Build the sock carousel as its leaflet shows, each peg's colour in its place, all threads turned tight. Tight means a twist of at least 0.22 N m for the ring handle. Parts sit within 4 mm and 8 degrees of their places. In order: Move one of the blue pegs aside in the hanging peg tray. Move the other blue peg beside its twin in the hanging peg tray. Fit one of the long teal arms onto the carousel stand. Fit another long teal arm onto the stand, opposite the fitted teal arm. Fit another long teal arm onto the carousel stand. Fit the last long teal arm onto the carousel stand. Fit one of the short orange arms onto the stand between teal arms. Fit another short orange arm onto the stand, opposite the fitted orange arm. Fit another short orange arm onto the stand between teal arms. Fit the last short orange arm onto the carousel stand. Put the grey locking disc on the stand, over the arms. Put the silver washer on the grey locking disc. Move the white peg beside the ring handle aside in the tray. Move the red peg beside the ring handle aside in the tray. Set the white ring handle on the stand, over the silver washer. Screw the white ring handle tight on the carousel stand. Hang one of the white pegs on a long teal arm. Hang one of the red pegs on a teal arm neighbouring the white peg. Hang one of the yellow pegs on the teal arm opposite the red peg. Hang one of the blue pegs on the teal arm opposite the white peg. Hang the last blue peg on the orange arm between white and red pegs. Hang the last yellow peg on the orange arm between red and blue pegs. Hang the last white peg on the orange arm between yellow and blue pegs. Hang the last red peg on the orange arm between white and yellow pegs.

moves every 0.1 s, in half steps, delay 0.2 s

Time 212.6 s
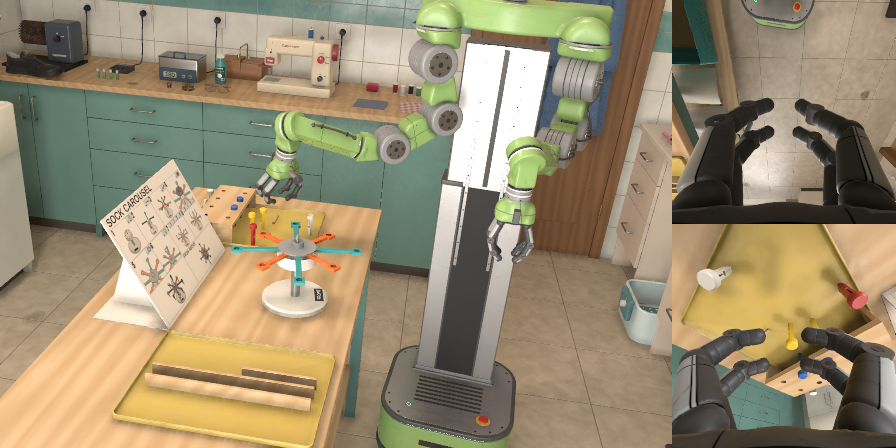C525 R472707725484597519424500435035t519475630i518525631m482525630r482475631e554661740 L623690629500600501599500487022t518519647i518481647m482481646r482519646e661641700

B430493558
B428492560
B426492561
B426492561
B426492560
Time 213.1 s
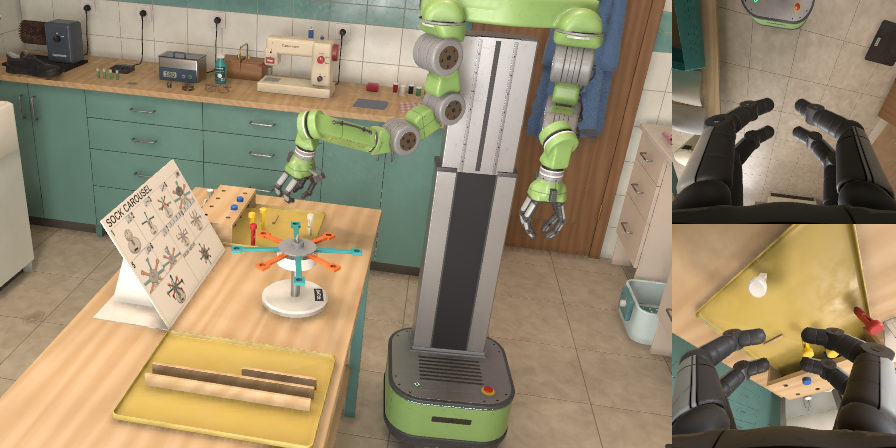C525 R484707730481597515439500421035t519475630i518525631m482525630r482475631e561661761 L652690668500600501600500508022t518519647i518481647m482481646r482519646e674641745

B427492560
B430492558
B432493556
B434493554
B439494550
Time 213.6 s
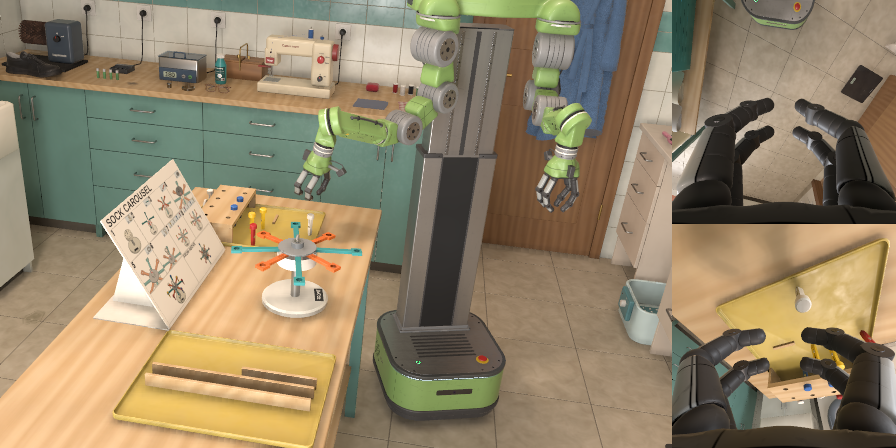C525 R495707738478597510458500409035t519475630i518525631m482525630r482475631e564661785 L673689714500600500596500529022t518519647i518481647m482481646r482519646e677641793

B443494547
B448495543
B453496538
B459497533
B466497528
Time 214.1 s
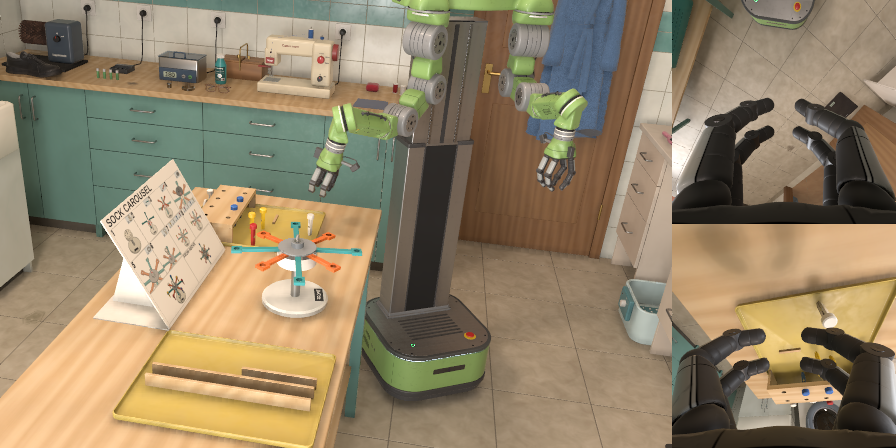C525 R503707745477597506474500403035t519475630i518525631m482525630r482475631e562661802 L682689752500600500589500546022t518519647i518481647m482481646r482519646e673641830

B473498523
B480499517
B487499511
hold
hold
